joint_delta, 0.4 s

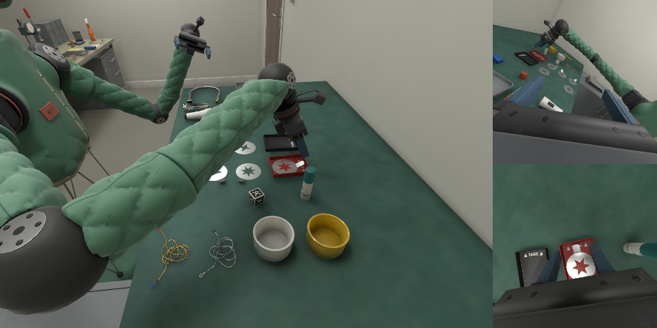R joints 95 57 -87 100 -106 80 51, 878 -380 74, 40 -5 -91, -13 -99 0, 54. L joints 38 25 -4 121 -71 79 -3, 645 135 225, -2 -100 -9, -93 -1 38, 110. Torso joints 520. Camera 589 -881 471, 19 75 -63, 97 -26 -1

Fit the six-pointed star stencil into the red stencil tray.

R528505506511521527500506 L500500500499500500500500
